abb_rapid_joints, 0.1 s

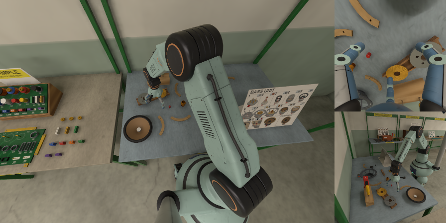R joints -25 44 92 -4 41 -5, 491 231 94, -1 -2 -100, 83 55 -1, 123, tips 0 -70 147, 60 35 147, -60 35 146. Torso joints 317. Base. Camera 34 203 751, 48 -5 -87, -10 -99 0
MoveAbsJ [-25.1,43.9,92.3,-3.9,40.5,-5.4], vmax, fine, tool0;
g_MoveTo 123.3;
Set_thumb [0.0,-69.9,147.0];
Set_index [60.0,34.6,146.7];
Set_middle [-60.5,34.8,146.4];
Set_torso [316.7];
Set_base [0.0,0.0,0.0];

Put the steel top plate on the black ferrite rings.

MoveAbsJ [-26.9,49.8,80.3,-3.2,46.5,-10.4], vmax, fine, tool0;
g_MoveTo 123.1;
Set_index [60.4,34.7,146.6];
Set_middle [-60.8,35.0,146.3];
Set_base [0.0,-0.2,0.0];
